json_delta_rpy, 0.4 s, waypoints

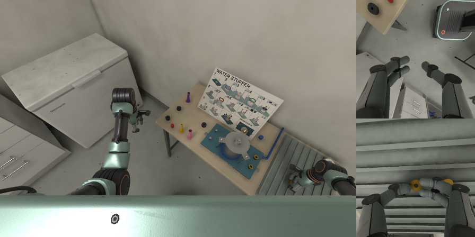R 250 -607 815, -3 2 -100, 76 -65 -4, 14, tips 0 -17 129, 12 15 131, -12 14 130. L 498 209 992, 0 0 -100, -100 1 0, 24, tips 0 21 145, 12 -20 146, -12 -20 147. Base. Head 0 57. Camera 122 -2 1654, 54 0 -84, 0 -100 0

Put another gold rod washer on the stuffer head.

{"right": {"position": {"x": 28.6, "y": 50.3, "z": 54.1}, "rotation": {"roll": -0.3, "pitch": -0.3, "yaw": 5.8}, "grip": 0.00, "thumb": {"thumb_x": 0.0, "thumb_y": 3.4, "thumb_z": -1.6}, "index": {"index_x": 0.0, "index_y": -4.6, "index_z": -2.0}, "middle": {"middle_x": 0.0, "middle_y": -1.5, "middle_z": -0.1}}, "left": {"position": {"x": 0.0, "y": 0.1, "z": 0.1}, "thumb": {"thumb_x": 0.0, "thumb_y": -0.5, "thumb_z": 0.0}, "index": {"index_x": 0.0, "index_y": 0.1, "index_z": 0.0}, "middle": {"middle_x": 0.0, "middle_y": 0.1, "middle_z": 0.0}}, "base": {"forward": -0.1, "left": 0.1, "turn_left": 0.0}}
